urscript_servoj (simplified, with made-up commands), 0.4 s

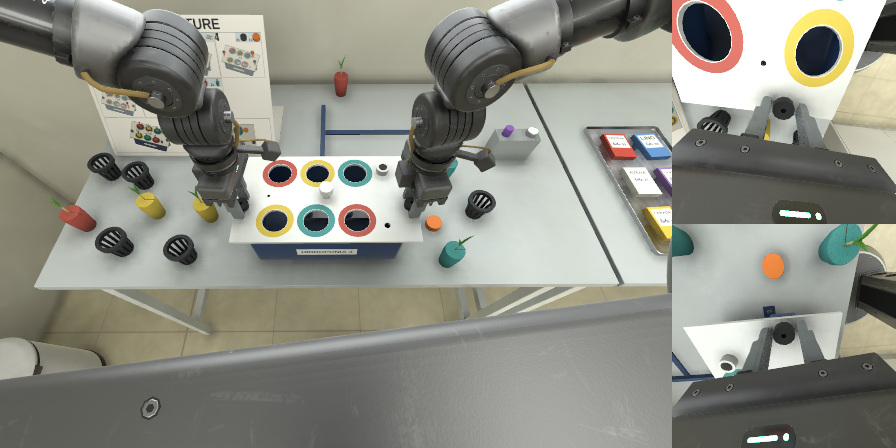R joints 105 28 -115 127 -68 0 96, 415 -194 957, 0 0 -100, -100 -2 0, 35. L joints 111 15 -124 116 -56 7 -95, 453 137 958, -1 0 -100, -98 20 1, 34. Torso joints 766. Base. Camera 116 -8 1444, 49 -6 -87, -12 -99 0
right: servoj([1.8394, 0.4824, -2.0088, 2.2249, -1.1808, 0.0054, 1.6741])
right: rq_move(174)
left: servoj([1.9367, 0.2664, -2.1655, 2.0270, -0.9826, 0.1225, -1.6525])
left: rq_move(175)
set_torso([0.766])
set_base([0.000, 0.000, 0.0000])

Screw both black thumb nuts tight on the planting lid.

right: servoj([1.8508, 0.4774, -2.0236, 2.2228, -1.1672, 0.0106, 0.7245])
left: servoj([1.9022, 0.2847, -2.1070, 2.0249, -1.0494, 0.1106, -0.7220])
set_base([0.000, 0.000, -0.0002])
